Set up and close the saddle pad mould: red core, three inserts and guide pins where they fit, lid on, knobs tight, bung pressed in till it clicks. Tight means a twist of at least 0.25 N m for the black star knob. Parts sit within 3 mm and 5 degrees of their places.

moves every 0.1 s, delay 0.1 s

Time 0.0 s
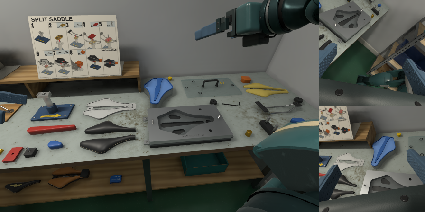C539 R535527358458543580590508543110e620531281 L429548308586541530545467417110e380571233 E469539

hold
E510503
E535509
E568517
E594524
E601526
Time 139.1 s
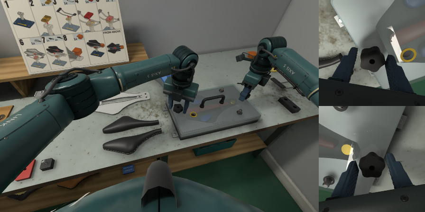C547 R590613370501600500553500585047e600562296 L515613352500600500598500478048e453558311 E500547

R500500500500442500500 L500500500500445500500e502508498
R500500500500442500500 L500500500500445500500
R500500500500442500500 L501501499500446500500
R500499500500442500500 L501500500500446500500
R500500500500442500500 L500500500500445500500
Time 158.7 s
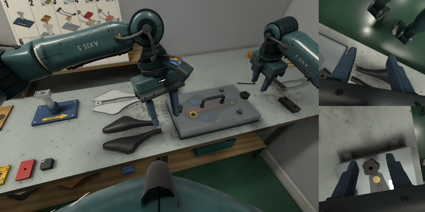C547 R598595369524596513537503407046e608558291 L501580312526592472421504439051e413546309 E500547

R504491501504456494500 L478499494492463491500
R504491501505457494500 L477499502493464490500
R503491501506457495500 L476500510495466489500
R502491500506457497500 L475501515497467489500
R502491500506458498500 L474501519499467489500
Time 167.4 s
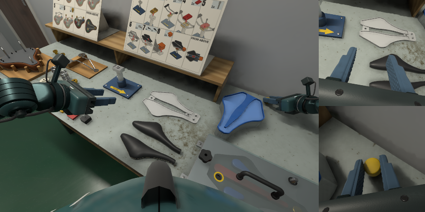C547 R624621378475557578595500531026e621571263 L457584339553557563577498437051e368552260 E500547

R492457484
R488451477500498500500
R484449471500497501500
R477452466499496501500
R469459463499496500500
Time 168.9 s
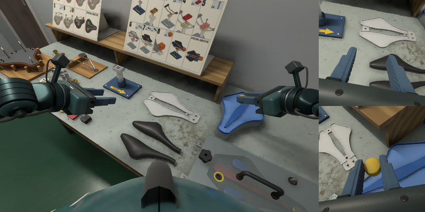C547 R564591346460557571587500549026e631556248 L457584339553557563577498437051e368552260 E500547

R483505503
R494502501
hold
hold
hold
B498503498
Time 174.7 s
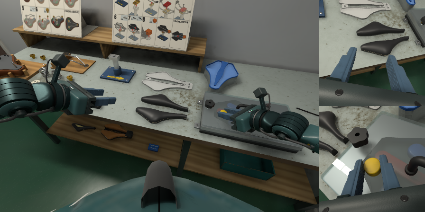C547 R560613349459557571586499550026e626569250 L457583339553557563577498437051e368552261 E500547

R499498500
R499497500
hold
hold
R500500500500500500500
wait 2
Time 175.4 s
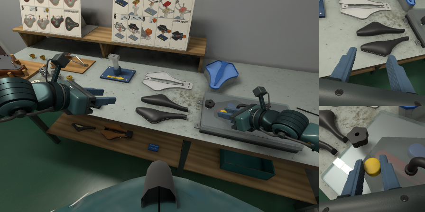C547 R560613349460559570586499550026e626569250 L457583339553557563577498437051e368552260 E500547

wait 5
R500500500500500500512
hold
hold
hold
hold
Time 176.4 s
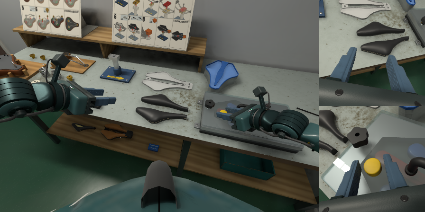C547 R560613349460559570586499550038e626569250 L457583339553557563577498437051e368552260 E500547

hold
R500488500
R500475500501500500500
R500462500
R500455500
R500451500
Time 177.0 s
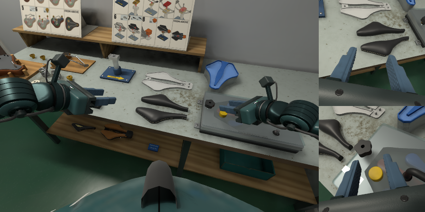C547 R560598349460558571587499550038e628562250 L457583339553557563577498437051e368552260 E500547

R500452500500499500522
R500461500
R499472500
R499485500
hold
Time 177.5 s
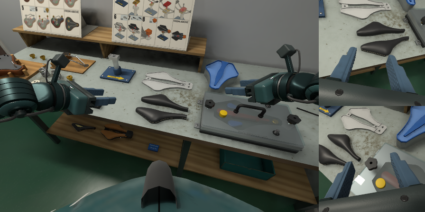C547 R560580349459558571586499551060e630557252 L457583339553557563577498437051e368552260 E500547

hold
hold
hold
hold
hold
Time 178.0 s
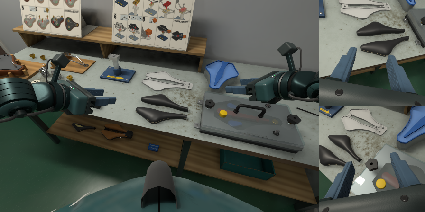C547 R560580349459558571586499551060e630557252 L457583339553557563577498437051e368552260 E500547

hold
hold
hold
hold
hold
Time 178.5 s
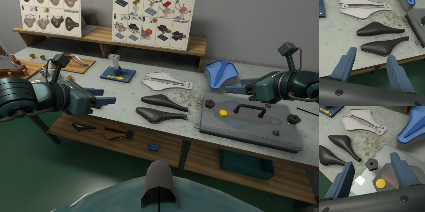C547 R560580349459558571586499551060e630557252 L457583339553557563577498437051e368552260 E500547

done
